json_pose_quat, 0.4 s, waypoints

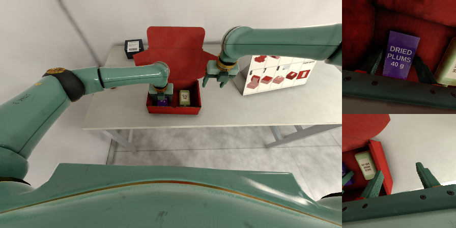R 523 -180 132, 13 1 -99, 0 -100 0, 72. L 510 62 18, 13 0 -99, 1 -100 0, 71. Base. Camera 139 2 535, 48 2 -88, 4 -100 0
{"right": {"position": [0.523, -0.180, 0.132], "rotation": [0.003, -0.998, -0.001, -0.063], "gripper": 0.072}, "left": {"position": [0.510, 0.062, 0.018], "rotation": [0.000, 0.998, 0.003, 0.064], "gripper": 0.071}, "base": [0.000, 0.000, 0.000]}

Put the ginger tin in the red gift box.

{"left": {"position": [0.510, 0.062, 0.060], "rotation": [0.000, 0.998, 0.002, 0.064]}}
